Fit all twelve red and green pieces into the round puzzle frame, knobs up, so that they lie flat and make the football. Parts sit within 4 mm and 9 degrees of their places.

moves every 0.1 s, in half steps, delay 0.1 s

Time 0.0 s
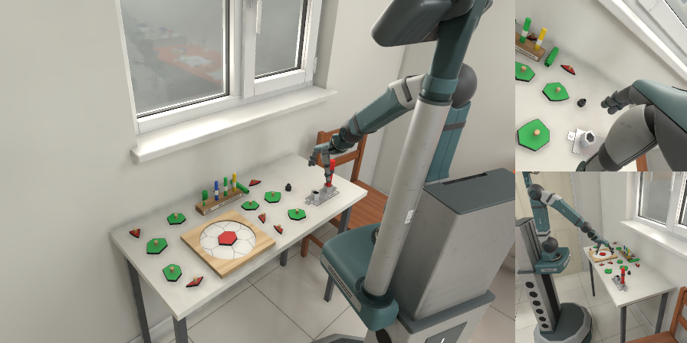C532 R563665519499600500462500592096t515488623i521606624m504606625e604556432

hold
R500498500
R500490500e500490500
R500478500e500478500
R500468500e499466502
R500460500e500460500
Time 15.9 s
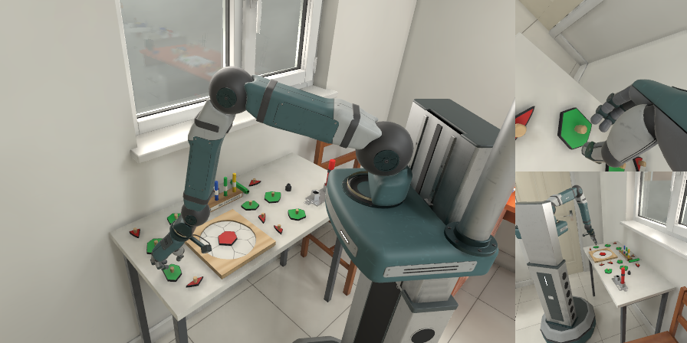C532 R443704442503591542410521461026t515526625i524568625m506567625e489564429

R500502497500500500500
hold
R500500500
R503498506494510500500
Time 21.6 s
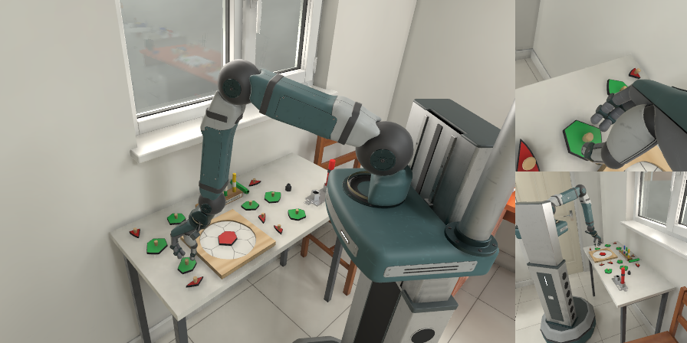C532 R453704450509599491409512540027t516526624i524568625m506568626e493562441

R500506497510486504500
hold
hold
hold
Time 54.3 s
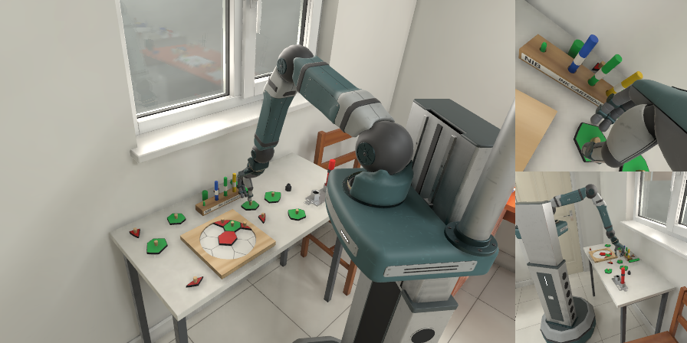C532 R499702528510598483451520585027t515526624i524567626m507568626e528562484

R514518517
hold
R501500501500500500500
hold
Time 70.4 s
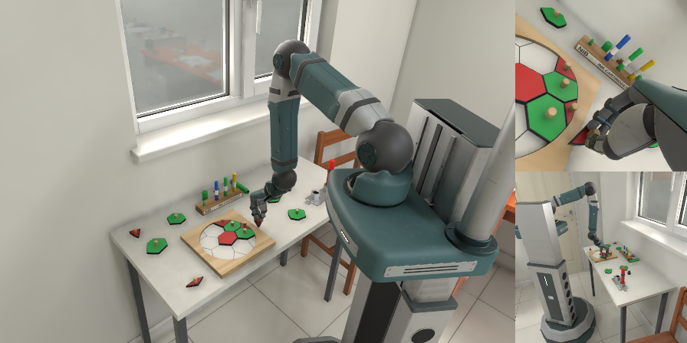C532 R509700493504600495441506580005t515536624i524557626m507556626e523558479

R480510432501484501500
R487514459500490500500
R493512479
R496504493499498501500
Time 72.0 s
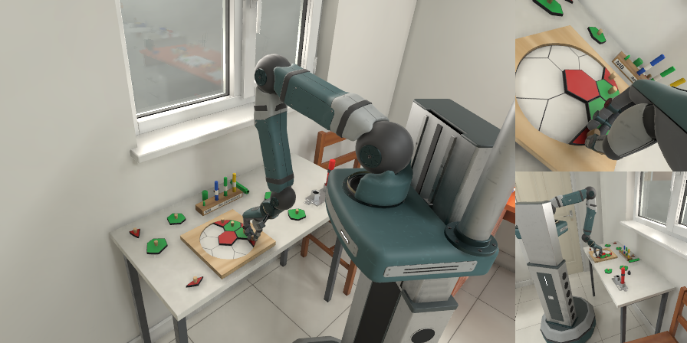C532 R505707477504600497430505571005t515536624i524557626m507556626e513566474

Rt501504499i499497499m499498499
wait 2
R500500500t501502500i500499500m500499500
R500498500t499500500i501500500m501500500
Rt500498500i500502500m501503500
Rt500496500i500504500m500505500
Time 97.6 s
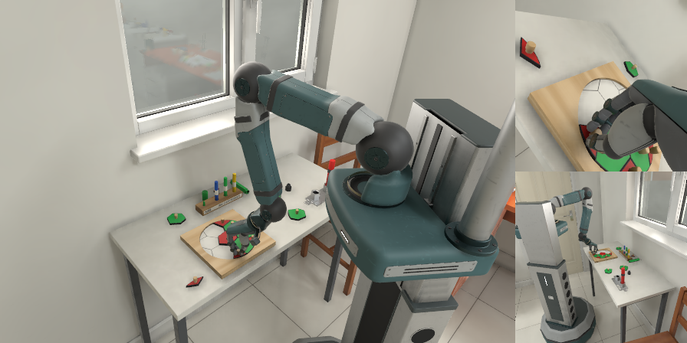C532 R494707459504600500415503552004t515537624i524554625m506558625e500567459

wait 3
Rt500501500i500499500m500499500
Rt500501500i500499500m500499500
Rt500498500i500502500m500502500
Rt500496500i500505500m500504500
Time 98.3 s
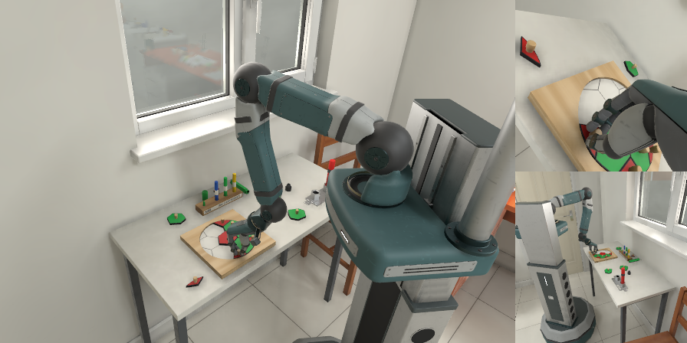C532 R494707459504600500415503552004t515537624i524554626m506559625e500568459

R500496500t500489500i501513500m500511500
R500488500i500514500m500511500
R503472503500502500500i499509500m500505500
R510460513500506500500
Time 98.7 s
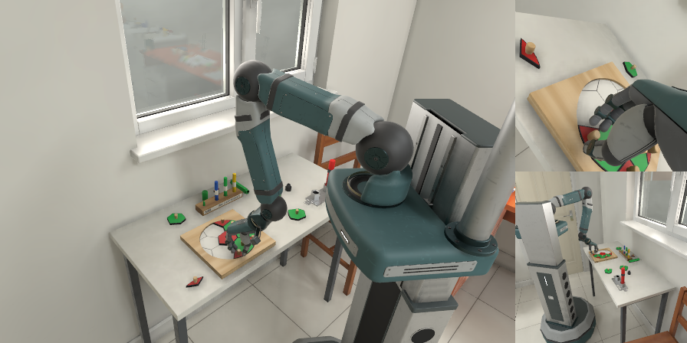C532 R494706459504600500415503552022t514529624i525564625m506568625e501566459

R535460541497518497500
R561470572496530496500t501500500
R577482592494540494500
R586490601494542494500
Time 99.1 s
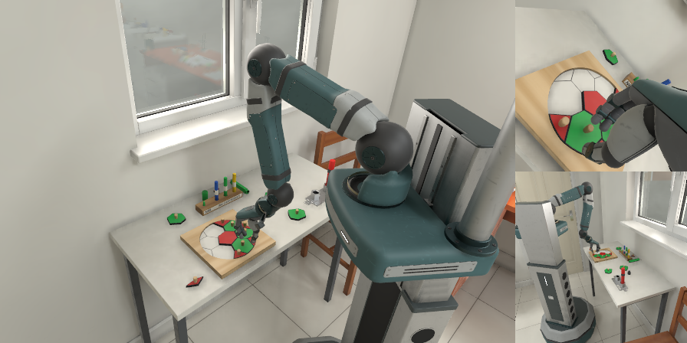C532 R502698469505600497424506565027t515526624i524568625m506568625e508558465

R590496605494544494500
R593500608494544494500
R593504608492542494500
R594506606492540494500
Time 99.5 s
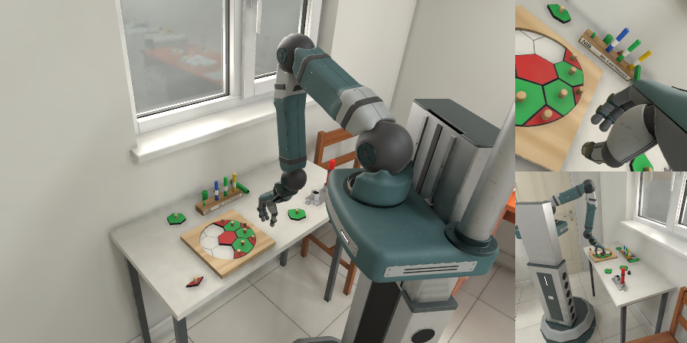C532 R520697490507599490449512585027t515526624i524568625m506568625e527554480

R596508605493538496500
R596510605494536497500
R587516596494530497500
R575522581494524497500
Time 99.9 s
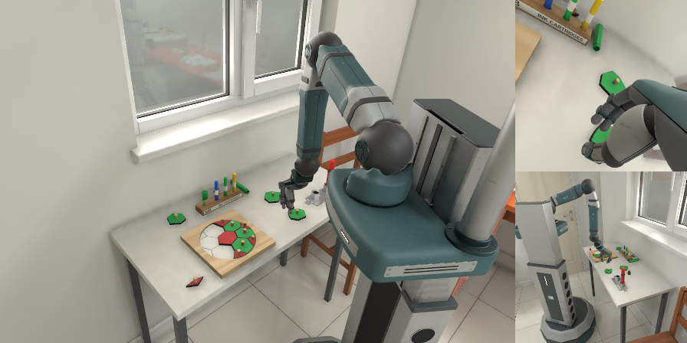C532 R539699511505598482473518595027t515526624i523568625m506568625e547554489

R548528551496514499500
R524530524499506499500
R510520507
hold
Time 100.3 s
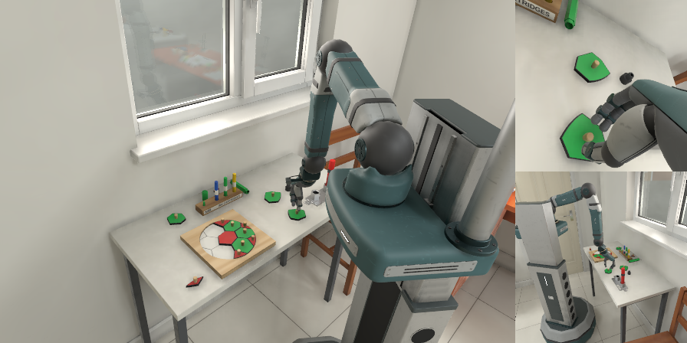C532 R547705520504598479482522596027t515526624i523568625m506568625e555559493

R503500500
hold
Rt500505500i500495500m501495500
R500504500
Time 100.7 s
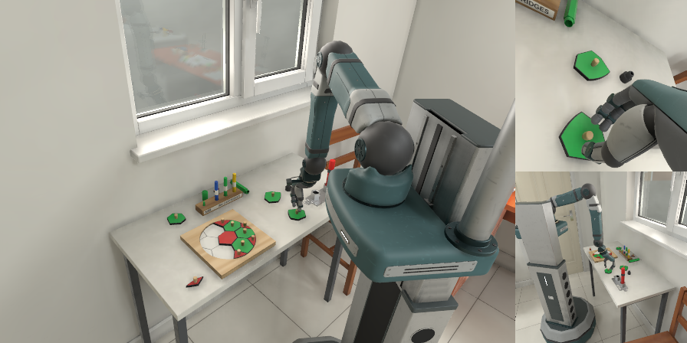C532 R547705520504598479482521596027t515526624i523568625m506568625e556560494

R500510500t500505500i500495500m500495500
R500516500t500504500i500494500m500495500
R501518499500502500500t500504500i500495500m500495500
R500516497t500504500i500494500m500495500
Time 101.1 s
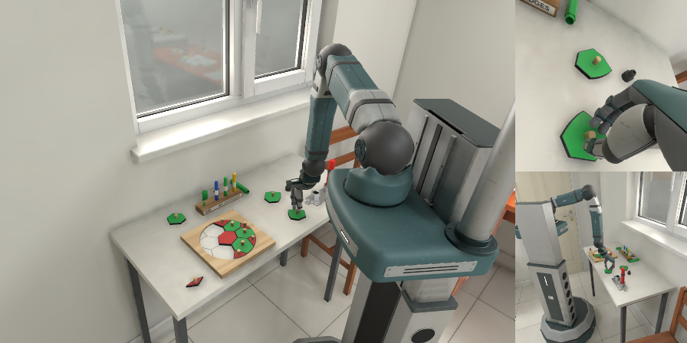C532 R547708520504598479482521596014t515532624i524561626m507561625e556562494

R500510500t500504500i500494500m500495500
Rt500504500i500494500m500495500
Rt499500500i500497500m500495500
Rt500503499i500498499m500499499
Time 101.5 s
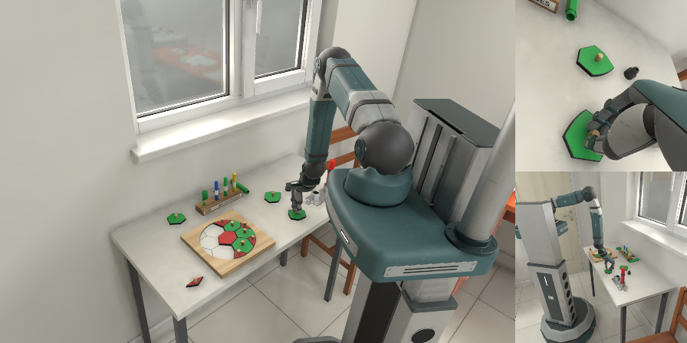C532 R547709520504598479483521596006t516535625i524555626m507556626e556564495

Rt500505498i499498499
hold
hold
R500494500497508503500m500498499
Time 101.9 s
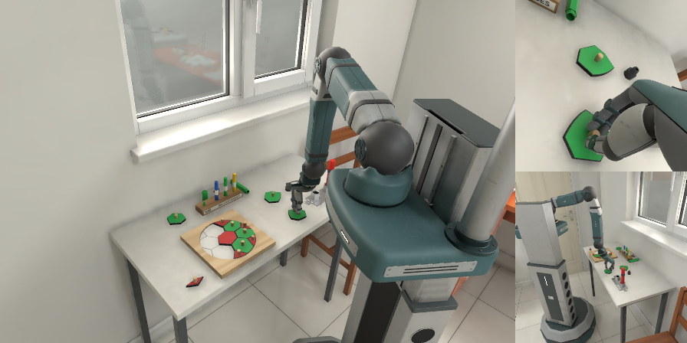C532 R547709520504598479483521596006t515535624i524555626m507557625e556564495

R501486501493518507500
R507482504487538513500
R511484506479558518500
R514488503473576521500
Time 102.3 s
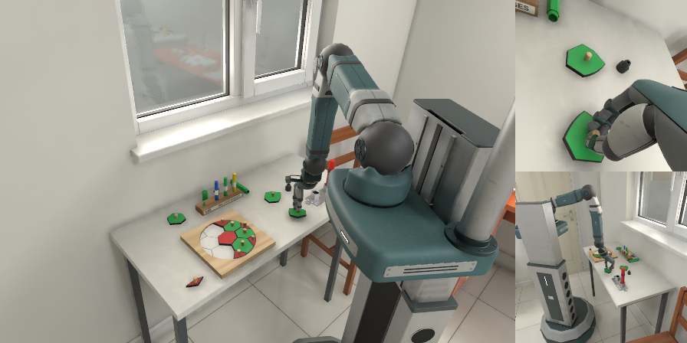C532 R548707520496597474495525597005t515536624i524555626m507557625e557562494

R514490503470588521500
R514494503470594518500
R516498501469594514500
R513502499472588508500
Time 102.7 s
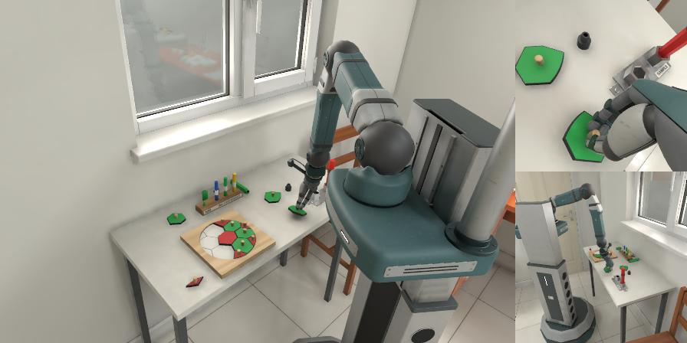C532 R549705520459586469550549571005t515536624i524555626m507557625e561560494

R511502497475580506500
R507504499482562501500
R504508499486544500500
R499516499493522499500
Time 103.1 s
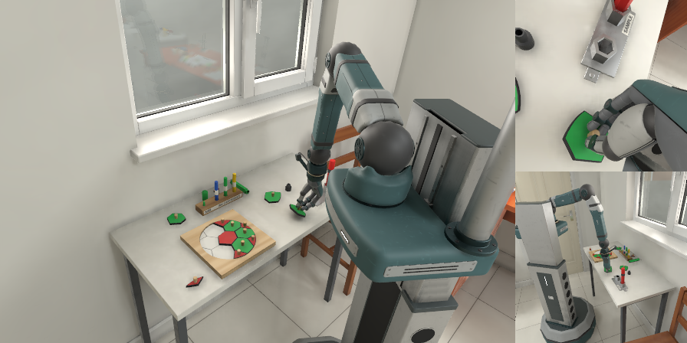C532 R550705521443580481575560528005t515536624i524555626m507557625e562561495

R497520497
R494520497
R494516500
R496510499500498500500
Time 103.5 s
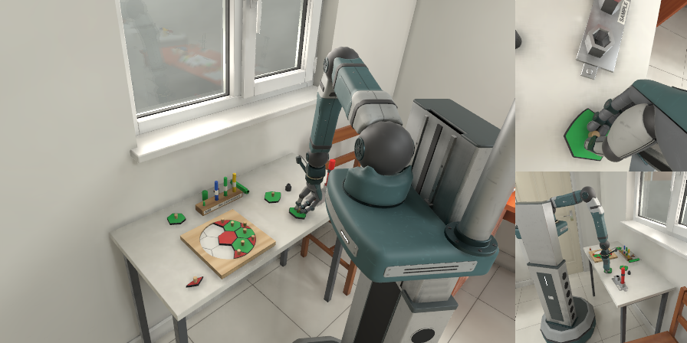C532 R550709520442580483577560522007t515533625i523554626m507556625e561564496

hold
hold
Rt501504499m499500500
R496502499t499500500m500501500
R494502497t500498500i500502500m500502500
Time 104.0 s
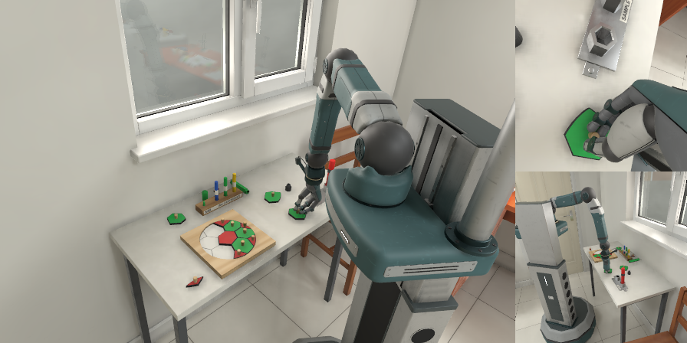C532 R549709520442580483577560523008t515532625i523554625m507556624e561565496

R494500497500498500500t500496500i500505500m501505500
R492496497t500491500i501514500m501511501
R489490497500496500500t500494499i501514499m500513501
R493476499504488501500t500498499i500514499m500513501
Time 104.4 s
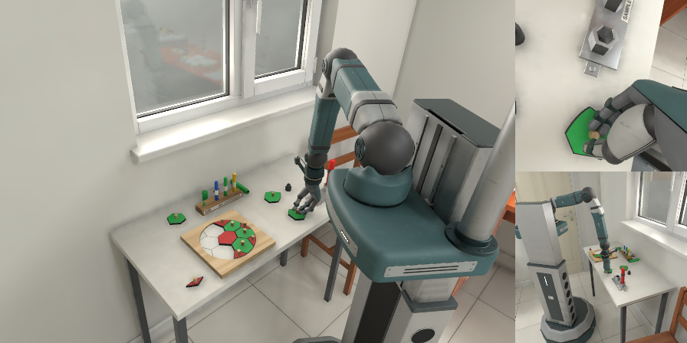C532 R548709520442580482576560523016t515528625i523559625m507559624e560565496

R497464500510478501500i500504500m499510501
R500460503520456500500i500499501m500501501
R497466503528432497500t500501500m500497500
R496476501534416492500
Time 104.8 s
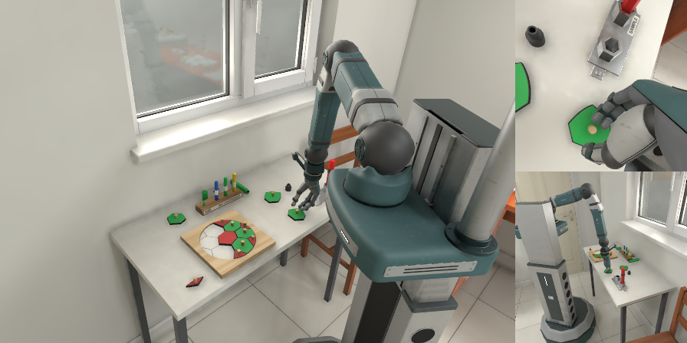C532 R548703520446581478571558541030t515525624i524570625m506572625e560558494

R493486501538410487500
R494498500542408480500m500499500
R493506499543410475500
R492512494540418472500
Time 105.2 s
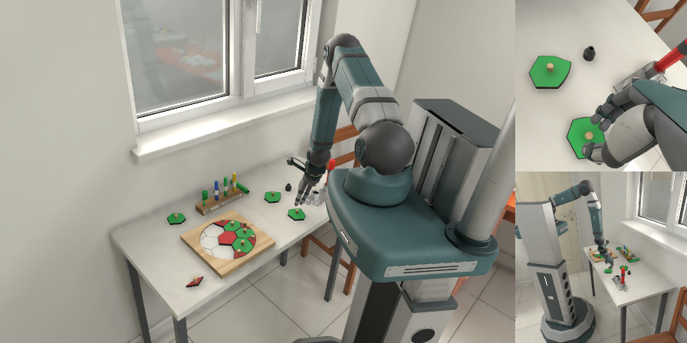C532 R548700520466590473539539583027t515526624i524567626m507568625e559555492

R492518494534430472500
R493520496524450479500
R494520497514470486500
hold
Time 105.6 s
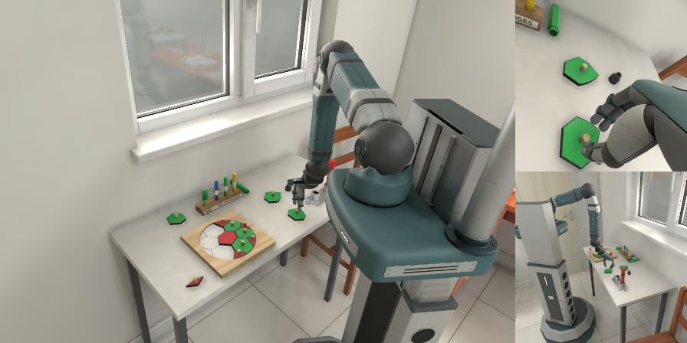C532 R548703520498599490488510599027t515526624i524567626m507568625e556560494

R499504499501496499500
R500500500
hold
R500502500501502501500t500504500i500494500m500495500
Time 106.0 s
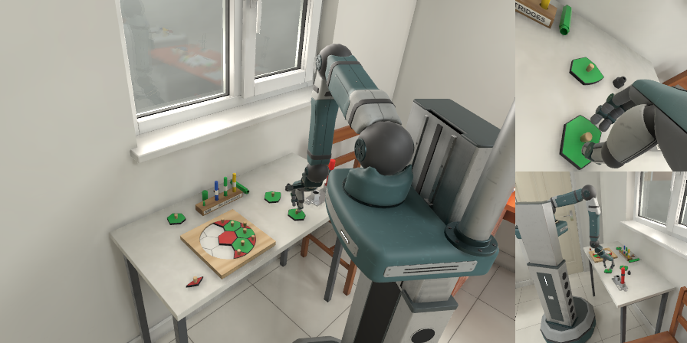C532 R547705520502600493482508598027t515526624i524567626m507568625e556562494

R500506500
R500512497500502503500t500504500i500494500m500495500
R499516499499502501500t500504500i500494500m500495500
R500518500499502501500i500494500m500495500
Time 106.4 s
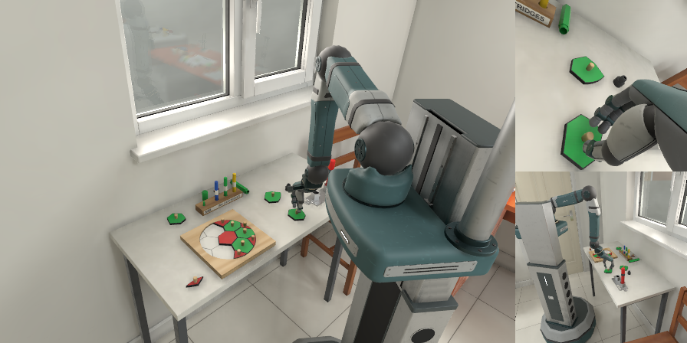C532 R547706520501600493483507598018t515529624i524562626m507563625e556564495

R500516500t500504500i500494500m500495500
R500510500t500504500i500493499m500495500
R500504500t500504500i500494499m500495500
Rt500504500m500495500
